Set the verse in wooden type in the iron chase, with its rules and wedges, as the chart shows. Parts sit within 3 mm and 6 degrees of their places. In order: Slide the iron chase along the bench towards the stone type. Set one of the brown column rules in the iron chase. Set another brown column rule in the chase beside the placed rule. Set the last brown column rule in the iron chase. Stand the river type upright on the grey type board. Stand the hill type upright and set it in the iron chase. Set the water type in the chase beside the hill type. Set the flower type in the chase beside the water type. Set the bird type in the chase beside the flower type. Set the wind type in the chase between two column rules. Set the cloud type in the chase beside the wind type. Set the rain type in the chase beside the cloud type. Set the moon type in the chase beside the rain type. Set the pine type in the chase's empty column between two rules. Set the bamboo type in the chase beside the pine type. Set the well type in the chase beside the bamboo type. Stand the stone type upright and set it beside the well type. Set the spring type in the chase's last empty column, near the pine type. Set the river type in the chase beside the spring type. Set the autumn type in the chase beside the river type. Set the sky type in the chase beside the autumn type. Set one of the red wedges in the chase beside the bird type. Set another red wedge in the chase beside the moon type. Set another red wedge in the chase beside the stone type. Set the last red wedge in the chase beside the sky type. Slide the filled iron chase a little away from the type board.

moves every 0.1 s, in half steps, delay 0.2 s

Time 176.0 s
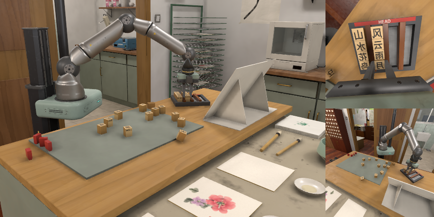C518 R539611638500600500599500514027e457513646

hold
R500500502500500500510
R500500502500500500508
hold
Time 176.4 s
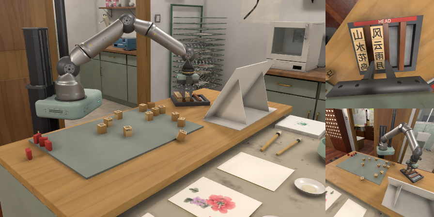C518 R539611638500600500599500514027e457513646

hold
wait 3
R500482500
R498464498
R489458489500498500500
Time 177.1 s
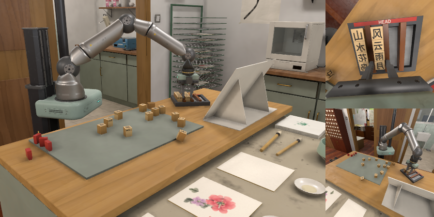C518 R539611638500600500599500514035e457513646

R476464476500494502500
R456478454500488502500
R437494434500484500500
R426500423500482500500
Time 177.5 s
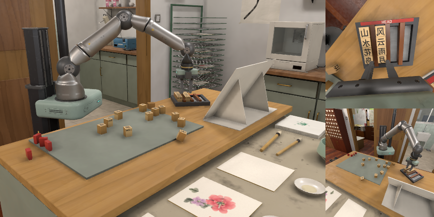C518 R536603635500600500599500516035e454508645

R421500419500482500500e459452466
R419500417500482500500
R417500417500480502500
R419500415500480502500
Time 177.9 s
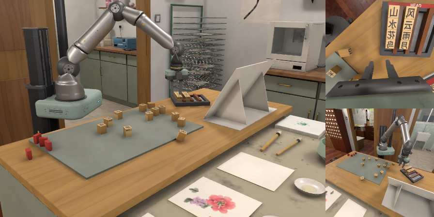C518 R520602619501600500596500529035e445497637

R419500417500480500500
R419498417500480500500
R419498417500482502500
R419500417500482502500
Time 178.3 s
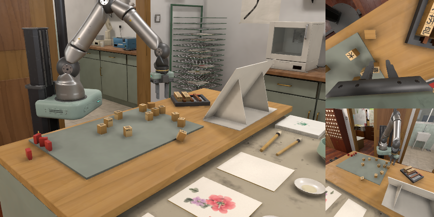C518 R501602601501600500590499544035e435488627

R419500417498480500500
R419500417498480500500
R419500417500480502500
R419500415500480502500
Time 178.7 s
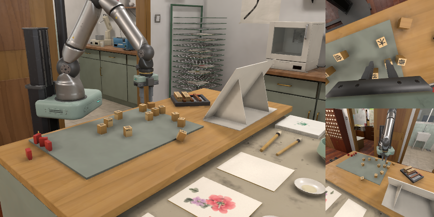C518 R483602582501600500582500557035e426482618

R419500415500480500500
R419500417500480500500
R421500419500482502500
R430500428498484502500
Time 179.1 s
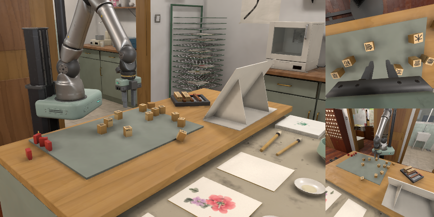C518 R464602564500600500573499569035e419480610

R443502441498486500500
R463508463500490500500
R481514482
R493510491
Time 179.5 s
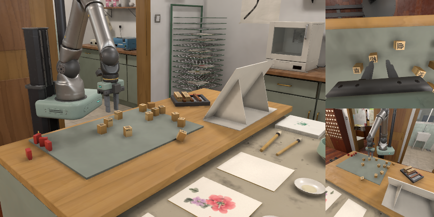C518 R447603547501600500563500578035e415480602

hold
hold
hold
R500502500
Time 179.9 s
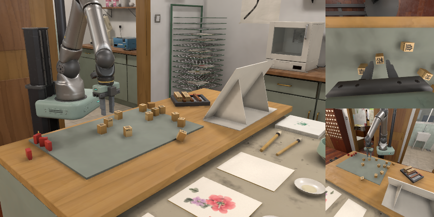C518 R446604545500600500562500579035e415480600

hold
hold
hold
R500514500500500500507
R500530500
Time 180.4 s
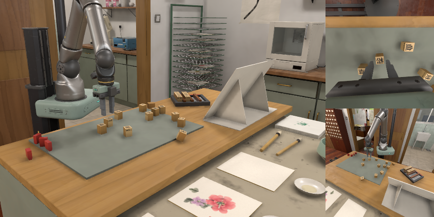C518 R446605545500600500562500579035e416480600

R500536500
R500532500
R500520500
hold
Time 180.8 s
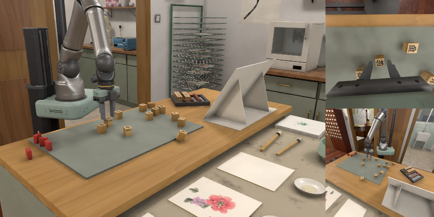C518 R446610545500600500562500579042e419482598

hold
hold
R500500500500500500460
R500500500500500500460
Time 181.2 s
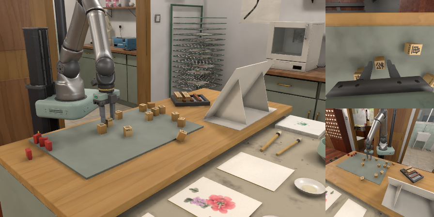C518 R446612546500600500562500579042e420483597

R500500500500500500473
hold
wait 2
R500480500
R500458500
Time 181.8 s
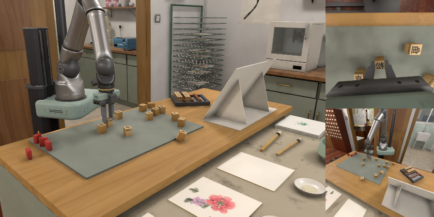C518 R446612546500600500562500579027e420483597

R502438502
R505428506500502500500
R518446524500506500500
R536472543502508500500
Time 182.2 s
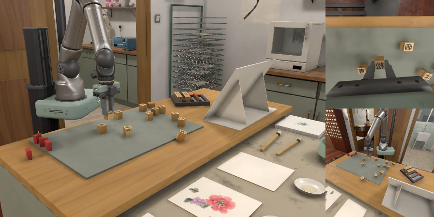C518 R446602546500600500562500578027e415480601

R559490565502512498500
R571496582502516498500
R576500591502516498500
R578502593504516496500
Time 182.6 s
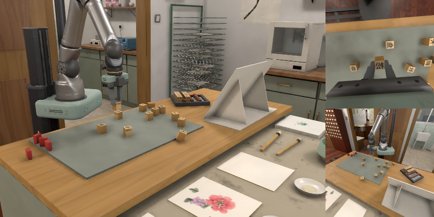C518 R456596557501600501568499573027e411477607

R578500593504518496500e523506532
R578500593502518496500
R580500593502518498500
R578500591502518498500
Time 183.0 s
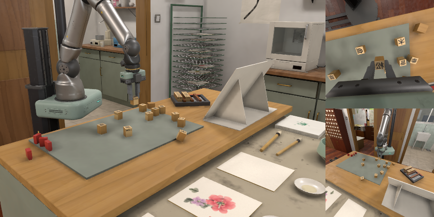C518 R474596578503600502577496563027e415478614

R578500591502516496500
R578500593502516496500
R580500591502518496500
R580500591502518496500
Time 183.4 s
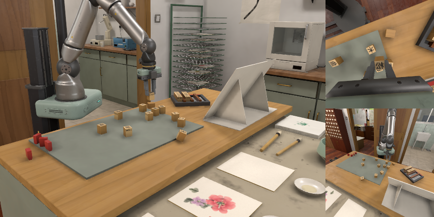C518 R492596598505600503585494552027e422481621

R578500593502518496500
R578500591502516496500
R578500591502516496500
R578500591502518496500
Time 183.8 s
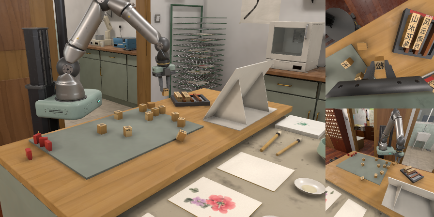C518 R510596618507600503591492540027e431486630

R578500591501518494500
R580500591500518496500
R578500591502516496500
R577500587502516496500
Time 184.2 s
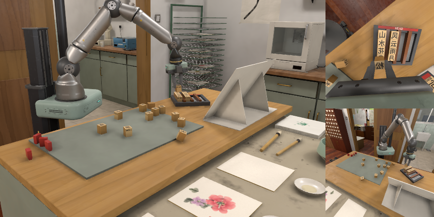C518 R530596641511599503596489525027e443497643

R564500574500514496500
R549504556500510496500
R527520532500506496500
R511534513
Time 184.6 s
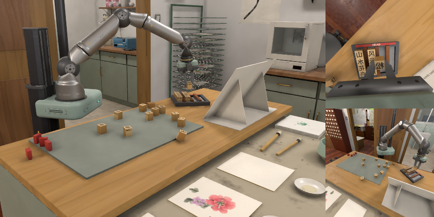C518 R544596657513599502598487516027e450506649

R504536502e509516511
R502530500
R500516500
R500506498
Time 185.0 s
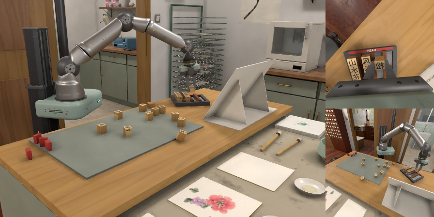C518 R547603659514599502598486514027e454512653

hold
R500502500
hold
hold
hold
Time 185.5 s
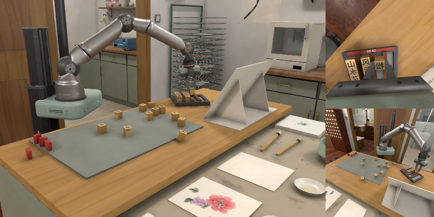C518 R547605659514599502598486514027e454513653

R500502500
R500506502
R500510502
R498508502500500504500
R496504500499500508500
R500504502499500514500
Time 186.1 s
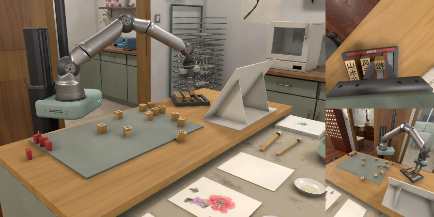C518 R547606660514599502598486514027e455513653

R504506502498500518500
R504508502496500518500
R502508502
R500510502
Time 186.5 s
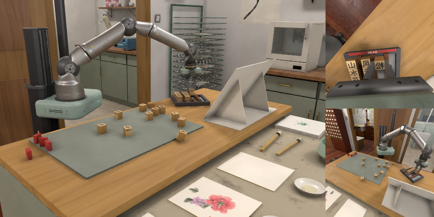C518 R547607660504600501599496514027e459519653

R500510502
R500510502
R500510502
R500512502
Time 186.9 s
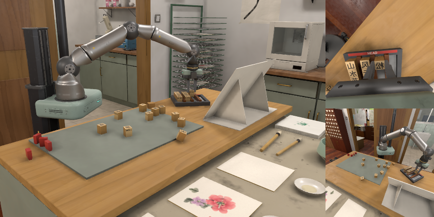C518 R547609660500600500599500514027e461522653

hold
R500504502
hold
hold
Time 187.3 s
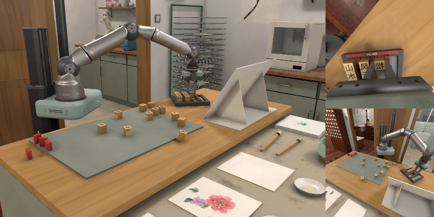C518 R547611660500600500599500514027e461523653

R500500502502500500510
R500500502502500500508
hold
hold
hold
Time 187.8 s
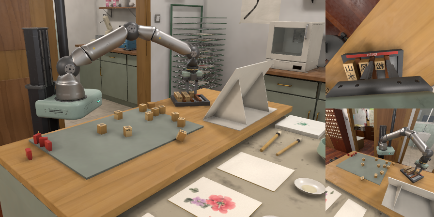C518 R547611661500600500599500514035e461523653

hold
R500484500
R500466498
R497458488500494500500
R492462471498484500500
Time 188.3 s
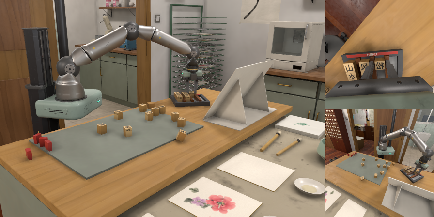C518 R547610661500600501599500514035e461522653

R485476444498470500500
R479492422500456500500
R474500401500448502500
R471500395500444502500
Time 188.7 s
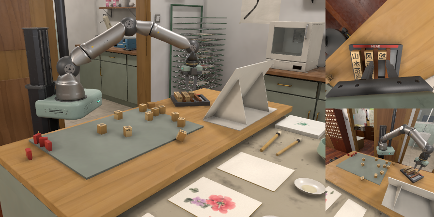C518 R545602654501600500596500527035e458516649

R469500393500440500500
R469500391500440500500
R471500391500442500500
R471500393500440500500
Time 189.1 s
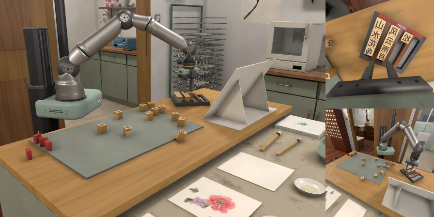C518 R538602631500600500576500565035e455507636

R471498393500440500500
R469500391498440502500
R471500391498440500500
R471500393500440500500
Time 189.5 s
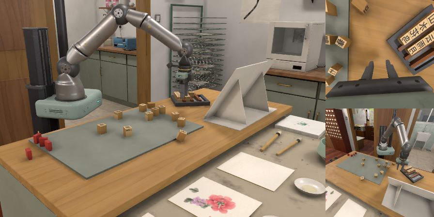C518 R531602607500600500540499592035e452502622

R469500391500442500500
R471500395500442500500
R476500410500448500500
R480502428500460500500
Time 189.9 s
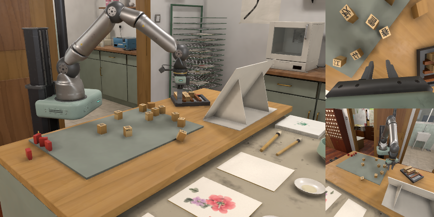C518 R524602583500600500495500600035e448500607

R488508453498474500500
R494512477498488500500e505506494
R499510492
R500504498500498500500
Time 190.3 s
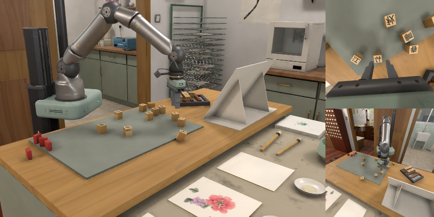C518 R519603567500600500464500593035e446500597

R500500498
R500500500
hold
hold
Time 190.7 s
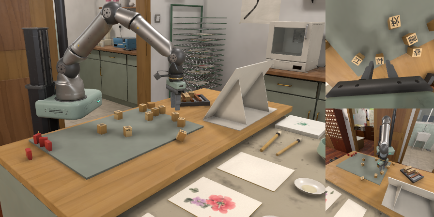C518 R519604565500600500462500592035e447501597

R502516500500502500507
R502530502
R502536502500502500500
R502534500
R500522500
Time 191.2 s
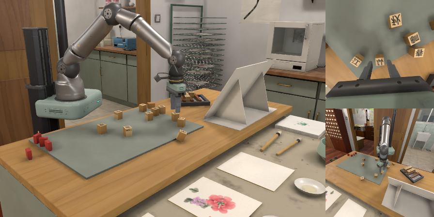C518 R519608566500600500463500593042e448502597

hold
hold
hold
R500500500500500500460
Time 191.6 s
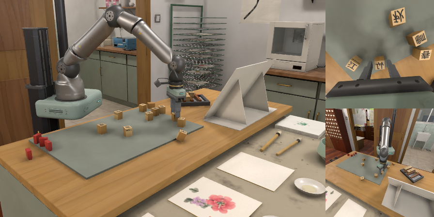C518 R519613566500600500463500593042e450504596

R500500500500500500460
R500500500500500500472
hold
hold
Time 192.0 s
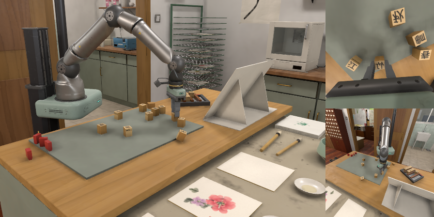C518 R520612566500600500463500593027e450504596

hold
R500482500
R500460500
R500438500
R501428506500504502500
R506444525502516502500
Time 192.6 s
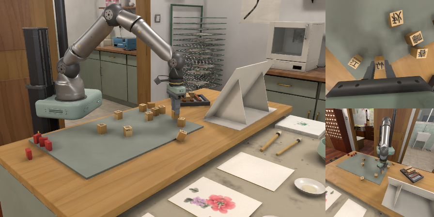C518 R519608566501600500463500593027e448502597

R514470547502528500500
R524488574504542500500
R528496597504556500500
R533500609506564501500
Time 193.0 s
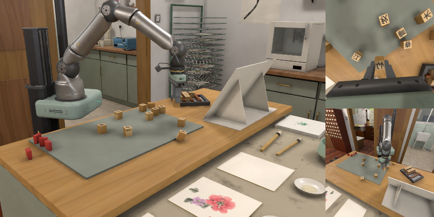C518 R521597571500600501475499597027e445498601

R534500613506566501500
R535500611506566499500
R533500611504566498500
R533500611504566496500
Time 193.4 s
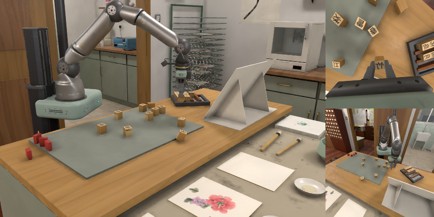C518 R529596594501600504521496598027e449499613

R535500611504568496500
R535500611504568496500
R535500609504566496500
R535500607505566494500
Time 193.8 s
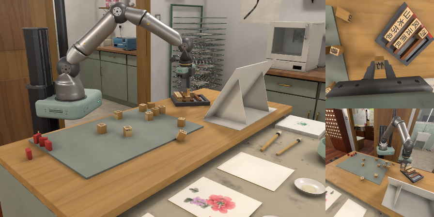C518 R537596619506600506567492574027e451501627

R533500603503564494500
R527502585500552496500
R521506562500538496500
R511520533502522496500
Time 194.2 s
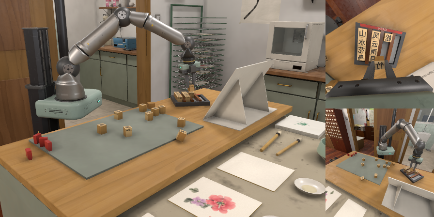C518 R545596643512599504594488533027e453506642

R503536514502508498500
R502536502500502500500
R500528500
R500516500
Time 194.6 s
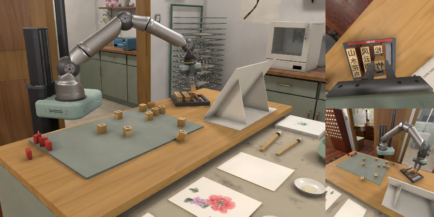C518 R548600652514599502598486514027e454510648

R500506500
hold
hold
hold
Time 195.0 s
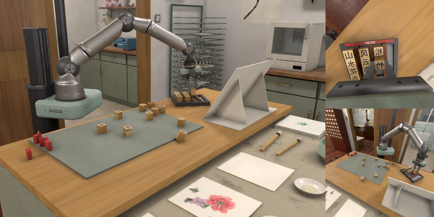C518 R548605652514599502598486514027e456512649

R500502500
R500508502
R500510502
R498508502500502504500
R496506502499502508500
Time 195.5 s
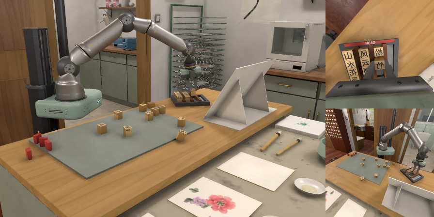C518 R548606652514599502598486514027e456512649

R500504500497500512500
R502504500497500516500
R504508502498500518500
R502508502499500512500
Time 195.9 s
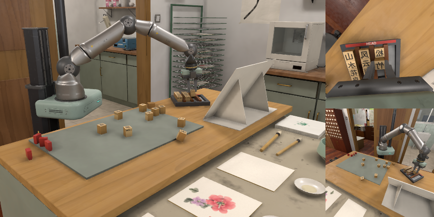C518 R547607653507600500599493514027e458515649

R500510502
R500510504
R500512502
R500512502
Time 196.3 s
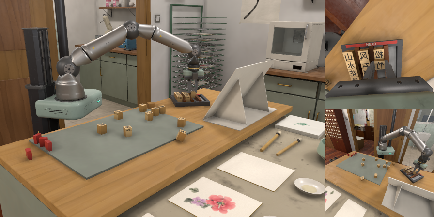C518 R548609653500600500599500514027e462521649

R500510502
R500508502
hold
hold
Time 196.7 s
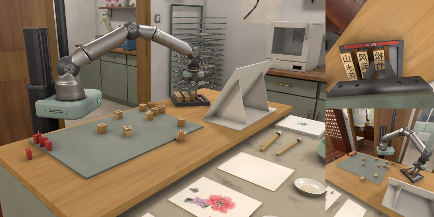C518 R548611653500600499599500514027e462522649

hold
R500500502500500500510
R500500502500500500508
hold
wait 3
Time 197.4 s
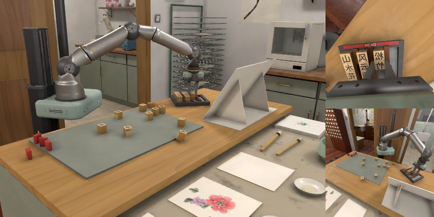C518 R548611653500600499599500514027e462523649

hold
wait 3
R500482500
R500464498
R493458487500498500500
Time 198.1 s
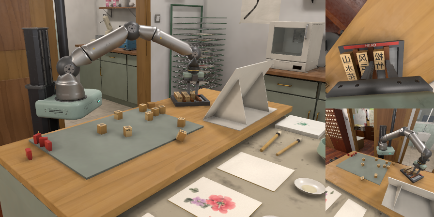C518 R548611654500600499599500514035e462523649

R484464471e480466494
R471478445500496500500
R456492424500494500500
R448498409500494500500
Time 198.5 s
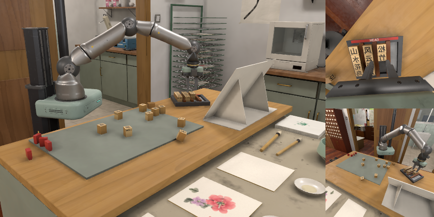C518 R545603649500600499599500515035e460517648

R444500403500494500500
R444500399500492500500
R444500399500492500500
R442500401500494502500
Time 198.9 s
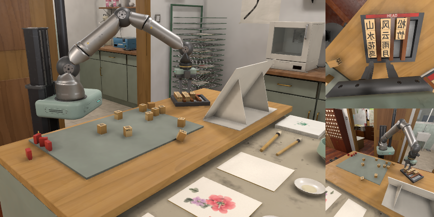C518 R533602629500600500598500520035e453505641

R442500401500494502500
R444500399500492500500
R444498399500492500500
R444500401500494500500
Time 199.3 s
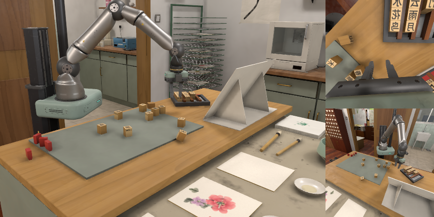C518 R520602606500600500597500526035e447497630

R442500401500494502500
R442500399500492502500
R444500399500492500500
R444500401498494500500
